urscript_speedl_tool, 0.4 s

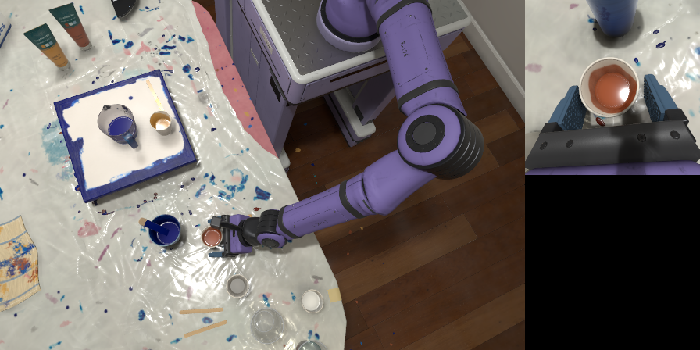R -57 964 113, -76 64 -5, -6 1 100, 78. Camera 991, 7 95 29, 100 -7 0

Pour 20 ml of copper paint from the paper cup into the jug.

speedl(in_tool([0.000, 0.001, 0.004, 0.00, 0.00, 0.00]), a=5)
rq_move(138)
